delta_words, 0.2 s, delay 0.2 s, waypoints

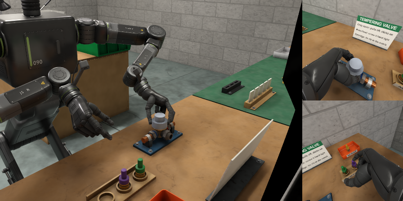R -118 401 689, 76 64 5, 6 0 -100, 45, tips 15 6 124, 15 88 126, 6 44 74, -10 41 66, -21 39 60. L 43 477 886, 3 73 -68, -100 0 -5, 52, tips 16 -13 125, 24 -80 125, 6 -80 125, -10 -43 56, -22 -41 51. Base. Camera 563, 1 40 91, 100 -2 0

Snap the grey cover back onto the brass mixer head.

R right 1 down 1 tipaway 0 open 1t500500500i500499499m501500500r500500500l500501499 L right 1 up 5 near 1 tipaway 0 close 12t501497500i500502500m500502500r500500500l500500500 B500499500
